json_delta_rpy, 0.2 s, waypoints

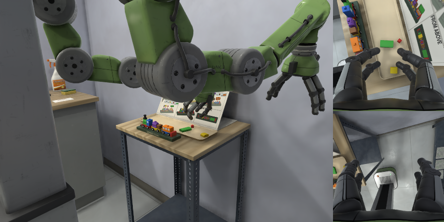R 592 -289 205, 14 9 -99, -19 -97 -12, 126, tips 18 -74 147, 18 74 147, -18 74 147, -18 -74 147. L 563 85 101, 12 50 -86, 96 -26 -2, 37, tips 18 27 147, 18 -27 147, -18 -27 146, -18 27 147. Base. Camera -179 -492 389, 67 68 -28, 70 -71 -4

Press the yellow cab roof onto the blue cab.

{"right": {"position": {"x": 0.1, "y": 0.3, "z": 0.2}, "rotation": {"roll": -0.1, "pitch": -0.1, "yaw": 0.0}}, "left": {"position": {"x": 14.0, "y": -28.3, "z": -20.0}, "rotation": {"roll": -1.5, "pitch": 0.8, "yaw": -1.1}, "thumb": {"thumb_x": 0.0, "thumb_y": 0.1, "thumb_z": 0.0}, "index": {"index_x": 0.0, "index_y": -0.1, "index_z": -0.1}, "middle": {"middle_x": 0.0, "middle_y": -0.1, "middle_z": -0.1}, "ring": {"ring_x": 0.0, "ring_y": 0.1, "ring_z": -0.1}}, "base": {"forward": 0.2, "left": 0.0, "turn_left": 0.0}}
